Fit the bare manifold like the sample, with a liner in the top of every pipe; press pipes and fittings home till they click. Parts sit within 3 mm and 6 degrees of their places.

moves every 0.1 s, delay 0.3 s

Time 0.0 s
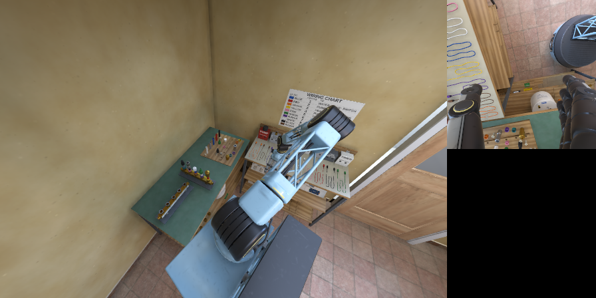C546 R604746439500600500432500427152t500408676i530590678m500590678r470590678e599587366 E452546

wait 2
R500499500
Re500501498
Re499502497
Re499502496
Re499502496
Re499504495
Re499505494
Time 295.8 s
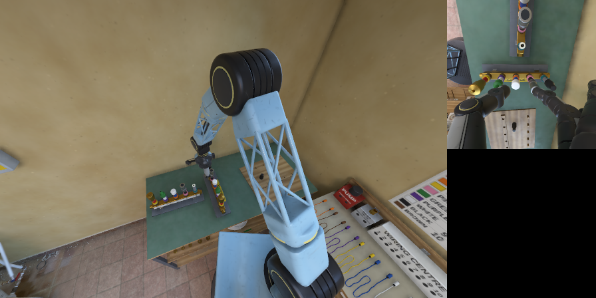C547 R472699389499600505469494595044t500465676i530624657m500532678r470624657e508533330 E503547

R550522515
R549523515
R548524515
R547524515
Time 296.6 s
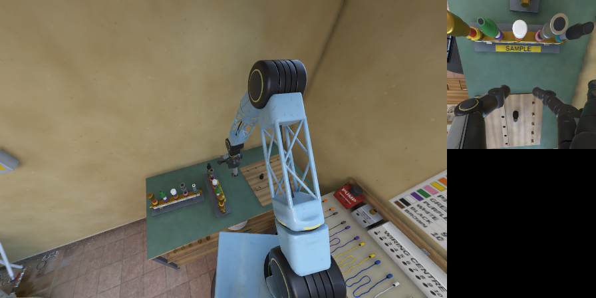C547 R514717402498600505468495595044t500465676i530624657m500532678r470624657e531543349 E503547

R548524514
R548524514
R548524515500500499500
R548525515
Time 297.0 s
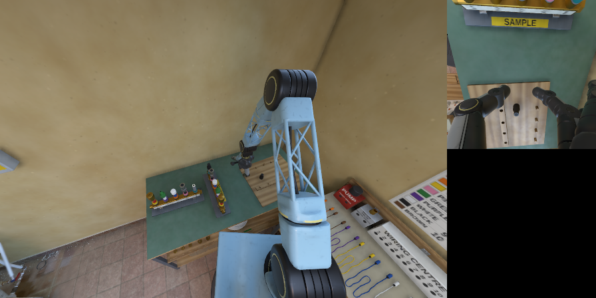C547 R535728408498600505469495595044t500465676i530624657m500532678r470624657e545551358 E503547

R548525514500500500500
R548524514
R545522514
R539520512
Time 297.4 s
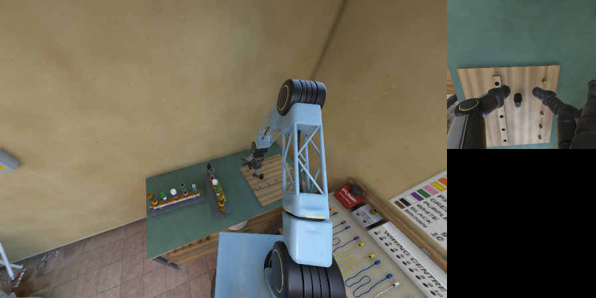C547 R556739414499600504468496595044t500465676i530624657m500532678r470624657e560561364 E503547

R530515509
R521510506
R510505503
R503502500
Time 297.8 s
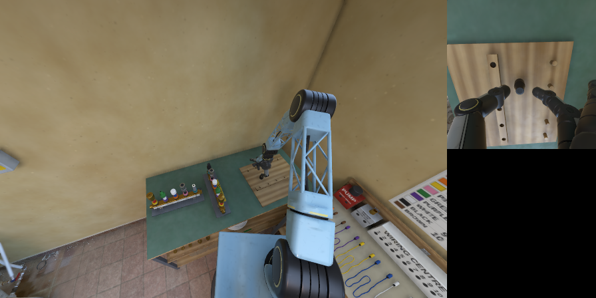C547 R574748420498600504468496595044t500465676i530624657m500532678r470624657e575572368 E503547

hold
hold
hold
R500512501t500502500m500498500
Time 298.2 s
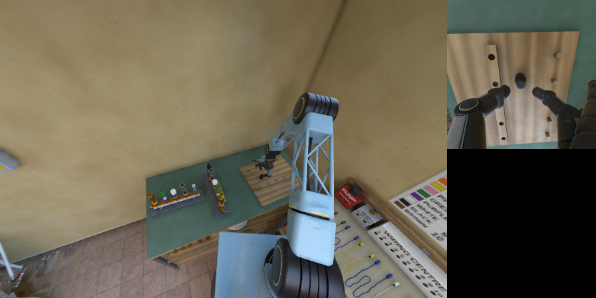C547 R578750421498600504468496595044t500465676i530624657m500532678r470624657e580575368 E503547

R500524501t500505500m500495500
R500528500t500505500m500495500
R500523500t500505500m500495500
R500513500t500505500m500495500
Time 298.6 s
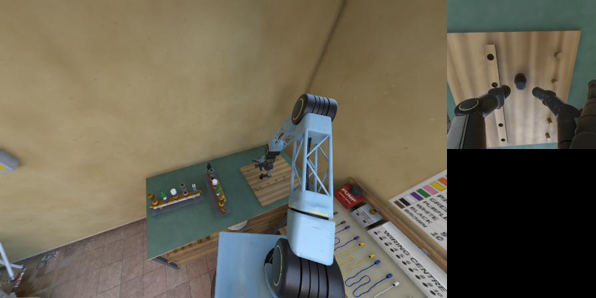C547 R578753421499600504468496595042t500466676i530624657m500532678r470624657e579577369 E503547

Rt500505500m500495500
Rt500505500m500495500
Rt500505500m500495500
Rt500505500m500495500
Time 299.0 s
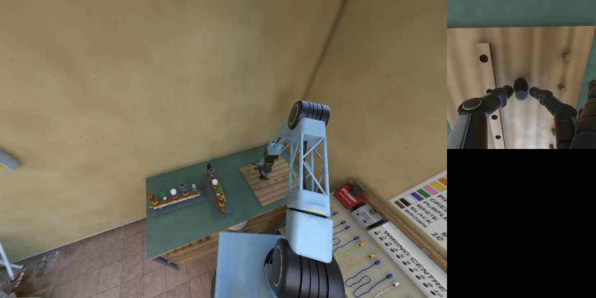C547 R578761421499600504468496595030t500472676i530624657m500525678r470624657e579585372 E503547

Rt500505500m500495500
Rt500501500m500498500
Rt500508497i500497503m500486495r500497503
Rt500516493i500493506m500474488r500493506
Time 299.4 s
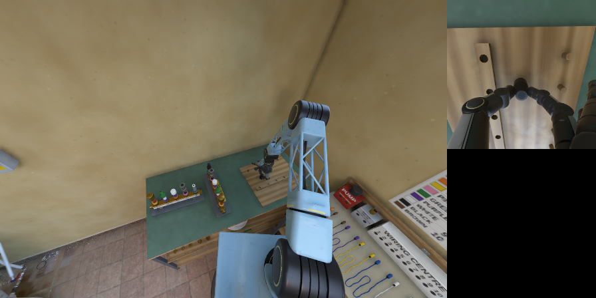C547 R578761421499600504468495595020t500477676i530624657m500520679r470624657e579585372 E503547

Rt500522490m500466482r500493506
Ri500492506r500492506
Rt500522490i500492506m500467483r500492506
R500498500i500492506r500492506
R499488499t500522491i500492505r500492505
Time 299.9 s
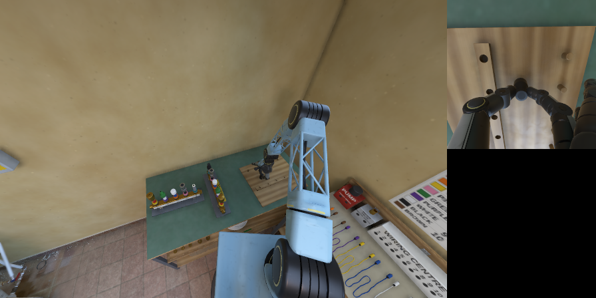C547 R578761421499600504468495595016t500479675i530619662m500518678r470619662e579585372 E503547

R498475499i500492505r500492505
R492461500i500492505r500492505
R484454499i500492505r500492505
R474452499i500492504r500492504
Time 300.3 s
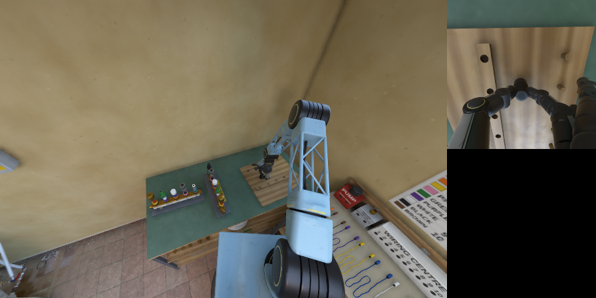C547 R577760421499600504468496595016t500479675i530610668m500518678r470610668e579583372 E503547

R467455498
R461460498
R458465497i500496501r500496501
R455469495
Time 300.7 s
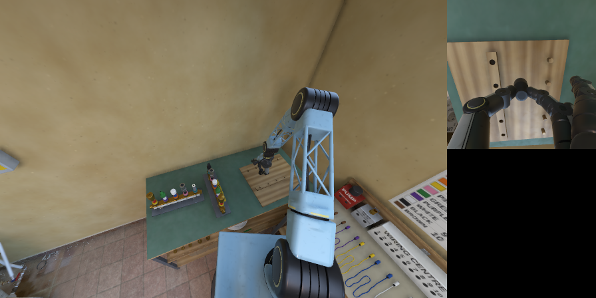C547 R571741421499600505469495595016t500479675i530601674m500518678r470600674e574568366 E503547

R453471495
R451474494
R450476493
R450478490
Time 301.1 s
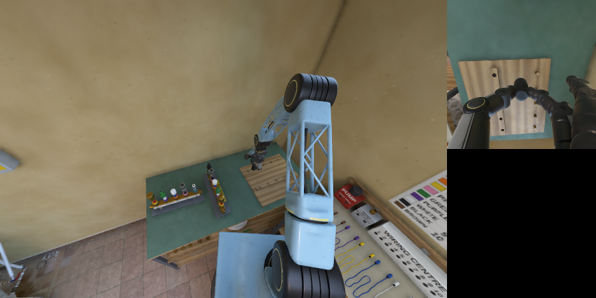C547 R553726419499600505468495595016t500479675i530595676m500518678r470595676e561555360 E503547

R450479489
R449481489
R449482488
R449483486
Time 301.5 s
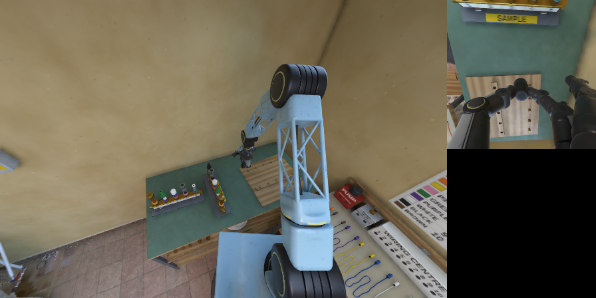C547 R532715416499600505469495595016t500479675i530594676m500518678r470594676e547546354 E503547

R449484484
R449486483
R449487482
R449488481499500501500
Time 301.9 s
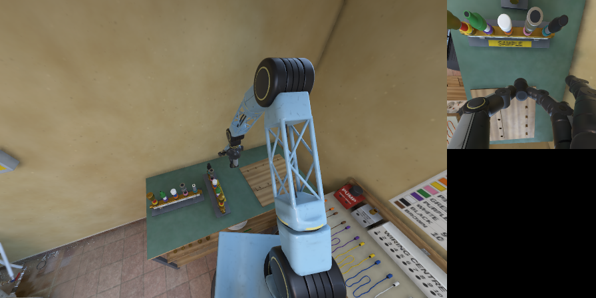C547 R511707411499600505469495595016t500479675i530594676m500518678r470594676e533541347 E503547

R449489480
R450491479
R450494476e474498486
R451499475e473501488
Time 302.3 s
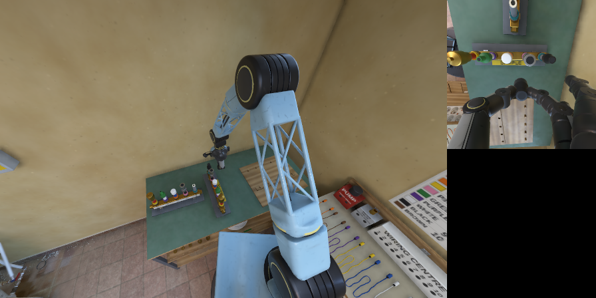C547 R489701404499600504469496595016t500479675i530594676m500518678r470594676e521537341 E503547

R452503475e471504489
R453511475e469509491
R457519475e468513495
R467528480e470518501
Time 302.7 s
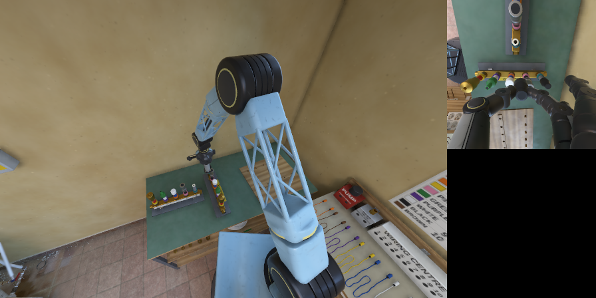C547 R467699394499600504469496595016t500479675i530594676m500518678r470594676e509537335 E503547

R478534486e474522506
R488531493e482520508
R495521497e489514507
R499510500e496507504
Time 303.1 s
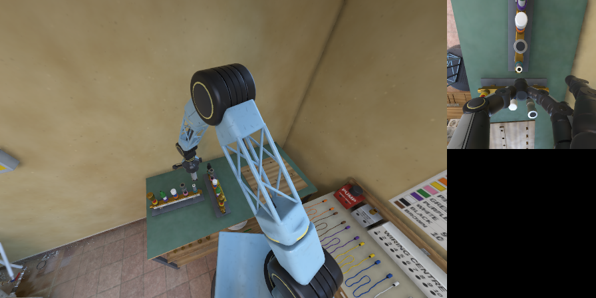C547 R449707384499600504469496595016t500479675i530594676m500518678r470594676e496542333 E503547

R501503500e499502501
R501500500e501500500
Re501499500
hold
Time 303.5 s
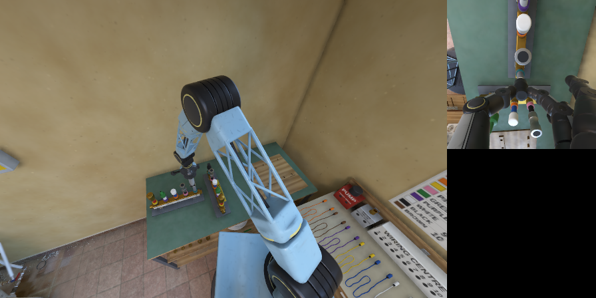C547 R446717382499600504469496595016t500479675i530594676m500518678r470594676e490549335 E503547

hold
R501505500
R501510501501500500500
R500512501
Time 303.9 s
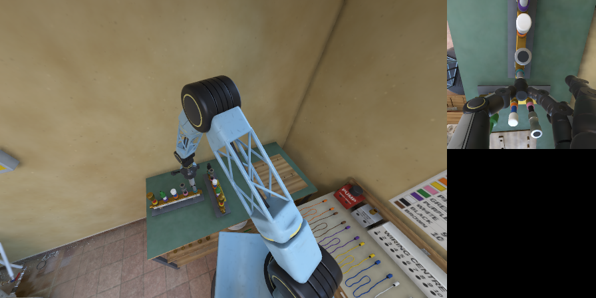C547 R446717382498600504469496595016t500479675i530594676m500518678r470594676e490549335 E503547

R500510500
R501510500
R501510500
R500511500
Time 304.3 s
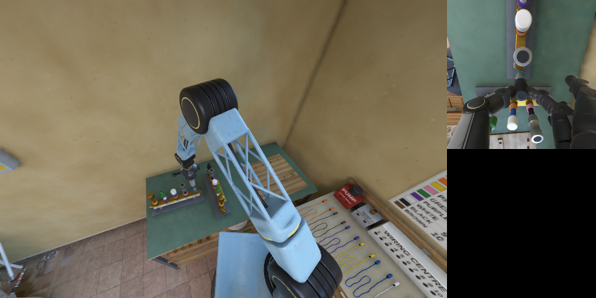C547 R446721382498600505469495595016t500479675i530594676m500518678r470594676e488551336 E503547

R500512500
R500512499
R500511500
R500510500
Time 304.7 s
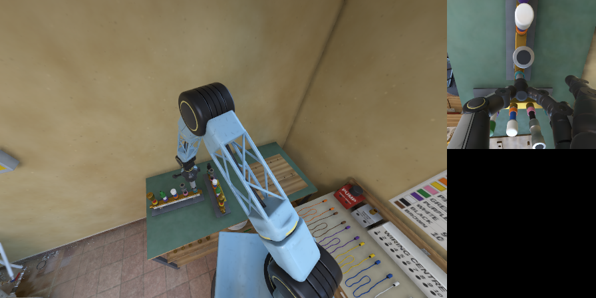C547 R446725382498600505469495595016t500479675i530594676m500518678r470594676e487554338 E503547

R501512500
R501512500
R500511500
hold
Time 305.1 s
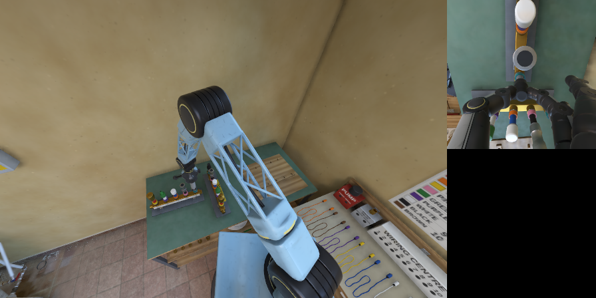C547 R445728383498600505469495595016t500479675i530594676m500518677r470594676e485557340 E503547

hold
R500510501t500511496m500482493
R500509500t500500501m500499500
R500507500t500499500m500500501
R500506501m500500501
R500503501t500499500m500499500
R501499500i500502499m500500499r500502499
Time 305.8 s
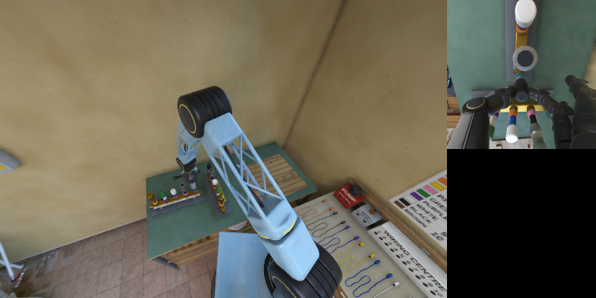C547 R446729382498600505469495595018t500479675i530594676m500520677r470594676e485557340 E503547

R503488499t500495500i500506498m500504499r500506498
R506475498t500490501i500518491m500509500r500518491
R512462495t500489500i500520489m500512500r500520489
R518456492t500492501i500518488m500508501r500518488
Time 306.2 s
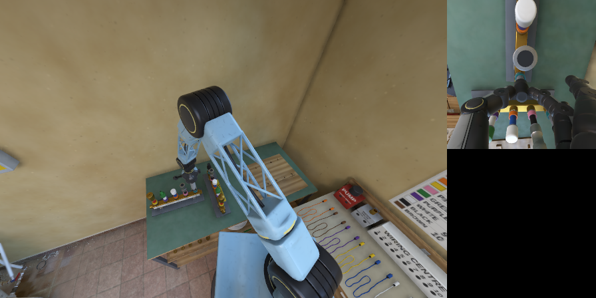C547 R446728382498600505469495595022t500477675i530595676m500522678r470595676e485557339 E503547

R521455491i500513490r500514490
R523456491i500510492r500510492
R522460492t500499500
R519465492499500499500r500503497
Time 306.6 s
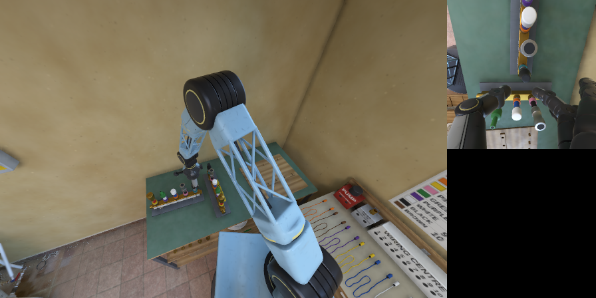C547 R452712380498600505469494595042t500467676i530616664m500532678r470616664e492545333 E503547

R514473494i500501499
R509482496
R504491499
R502498500
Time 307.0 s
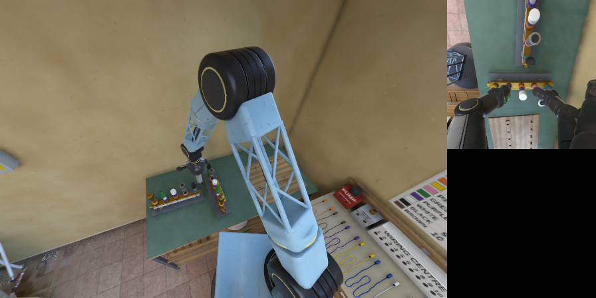C547 R460696376498600505469494595044t500466676i530624657m500533678r470624658e503531324 E503547

hold
hold
hold
hold
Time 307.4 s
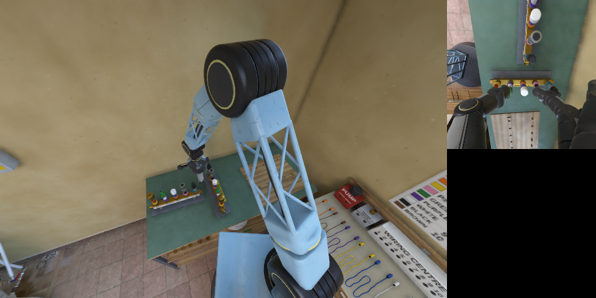C547 R462692376499600505469495595044t500465676i530624657m500533678r470624657e507528321 E503547

hold
hold
hold
hold
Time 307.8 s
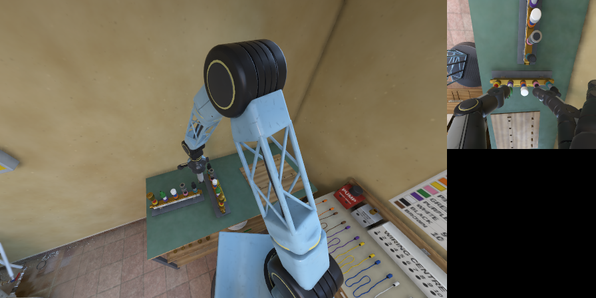C547 R462692376499600505469495595044t500465676i530624657m500533678r470624657e507528321 E503547

hold
hold
hold
hold
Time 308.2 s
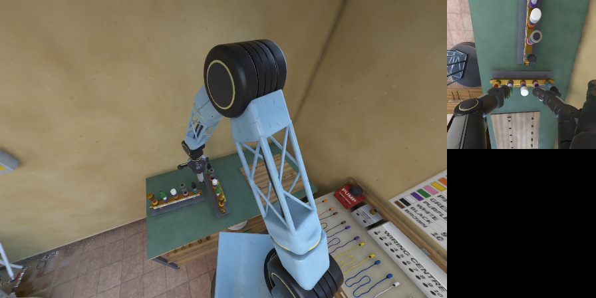C547 R462692376499600505469495595044t500465676i530624657m500533678r470624657e507528322 E503547

done
